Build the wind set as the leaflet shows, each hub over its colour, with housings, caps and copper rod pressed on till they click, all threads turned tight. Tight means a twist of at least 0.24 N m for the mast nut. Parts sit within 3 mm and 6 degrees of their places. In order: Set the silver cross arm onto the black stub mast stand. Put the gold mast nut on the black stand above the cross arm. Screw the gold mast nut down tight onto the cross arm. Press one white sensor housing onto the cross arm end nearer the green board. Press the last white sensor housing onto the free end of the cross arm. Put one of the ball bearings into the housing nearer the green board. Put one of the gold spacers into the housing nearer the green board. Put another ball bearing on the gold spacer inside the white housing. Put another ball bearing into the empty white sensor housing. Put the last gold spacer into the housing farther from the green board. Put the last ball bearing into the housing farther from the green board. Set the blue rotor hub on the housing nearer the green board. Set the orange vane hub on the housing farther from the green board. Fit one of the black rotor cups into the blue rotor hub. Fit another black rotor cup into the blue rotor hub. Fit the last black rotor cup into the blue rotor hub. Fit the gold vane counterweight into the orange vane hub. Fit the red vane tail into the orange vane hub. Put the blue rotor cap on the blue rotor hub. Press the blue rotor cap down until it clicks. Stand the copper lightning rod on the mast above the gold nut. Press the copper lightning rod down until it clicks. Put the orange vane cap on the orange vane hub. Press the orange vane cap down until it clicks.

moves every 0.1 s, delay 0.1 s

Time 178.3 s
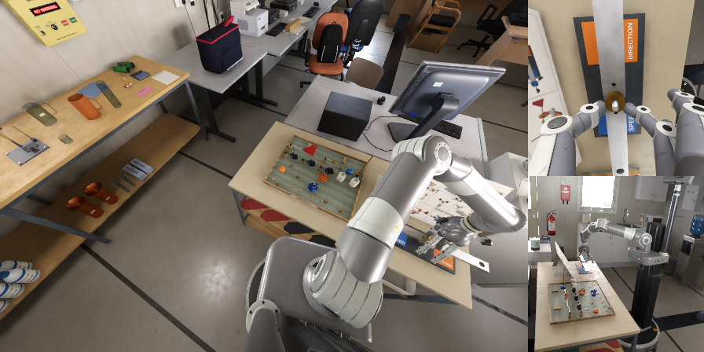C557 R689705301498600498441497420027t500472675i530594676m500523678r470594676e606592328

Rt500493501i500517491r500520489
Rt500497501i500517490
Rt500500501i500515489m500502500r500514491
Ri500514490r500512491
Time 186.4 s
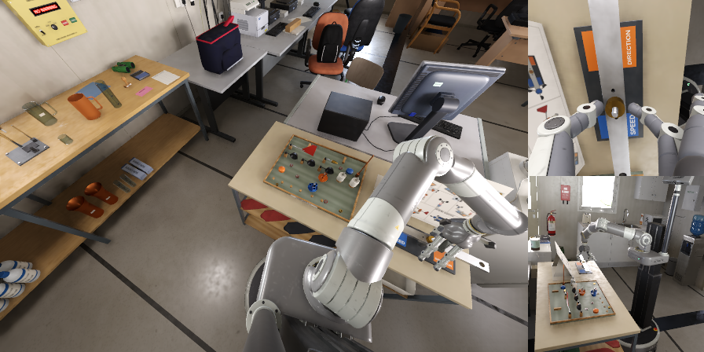C557 R692705299501600499443499418041t500467676i530623658m500531678r470624658e607591327

R500500500500463501500
R500499500500477500500
hold
hold
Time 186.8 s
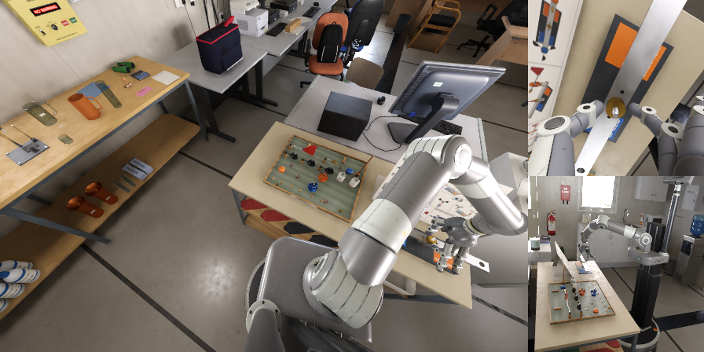C557 R692704299500600499489499401041t500467676i530625657m500531678r470625656e609586323

hold
R499501500t500504500m500496500
R499501500501500501500t500505500
Rt500505500m500496500
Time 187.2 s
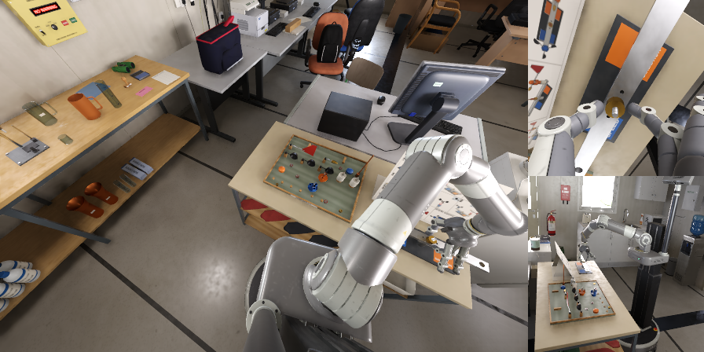C557 R692705299500600499489499401038t500468676i530625657m500529678r470625657e609586323

Rt500505500m500496500
Rt500499500m500496500
Rt500499500m500496500
Rt500506498m500493498r500499501
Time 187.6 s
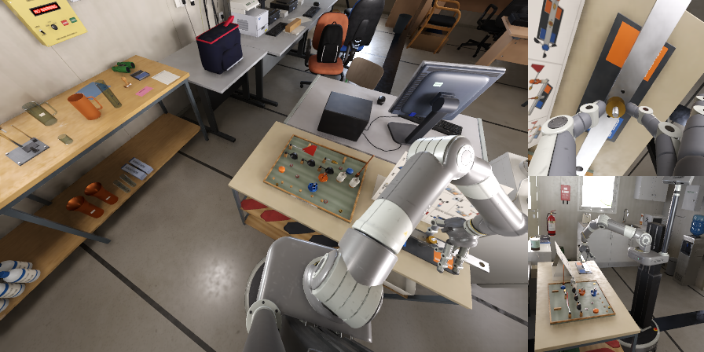C557 R692705299500600500489500401032t500470676i530625657m500525678r470625657e610585322

Rt500519494i500497503m500476491r500495504
Rt500530488i500493506m500462481r500493506
Rt500532486i500491508m500457477r500492506
Rt500529488i500492506m500459479r500492506
Rt500523491i500492506m500466484r500492506
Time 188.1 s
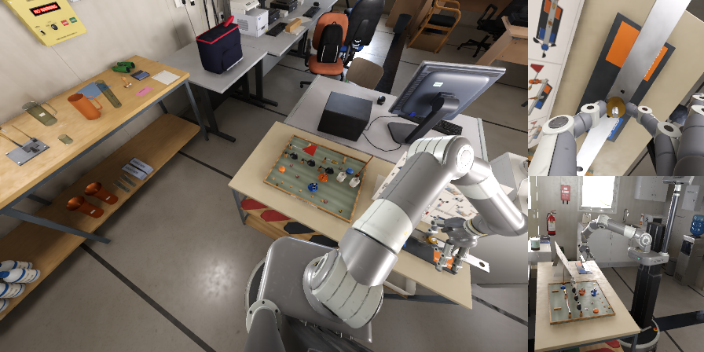C557 R692705299499600500489499401028t500473675i530619662m500524678r470619662e610586322

Rt500518494i500490507m500473489r500492505
Rt500514496m500479492r500492505
Rt500516495i500499501m500476491r500492505
Rt500519493m500472488r500492505
